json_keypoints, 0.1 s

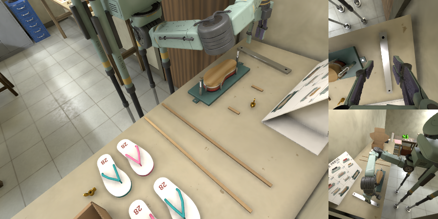R 520 363 102, 0 0 -100, 26 96 0, 50. Base. Camera 917 -437 632, -57 33 -76, 66 74 -17
{"arm": {"points": [519.7, 363.2, 222.2, 510.6, 329.2, 102.2, 529.1, 396.9, 102.2]}, "base": [0.0, 0.0, 0.000]}

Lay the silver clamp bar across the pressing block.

{"arm": {"points": [519.4, 375.8, 216.2, 514.2, 341.9, 96.0, 526.2, 411.1, 96.4]}, "base": [-0.2, -0.1, 0.000]}
